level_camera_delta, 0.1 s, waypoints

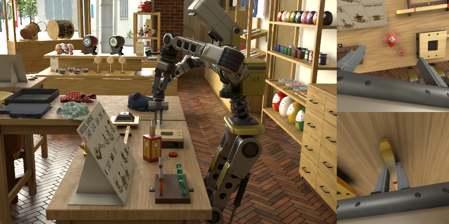R -47 616 2187, 0 96 -30, 100 0 2, 15. L -31 318 1655, -24 97 8, 31 0 95, 110. Base. Camera 640, 0 24 97, 100 -2 0

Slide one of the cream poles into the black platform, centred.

R500500534502501499485 L499500500501499500500 B501500500
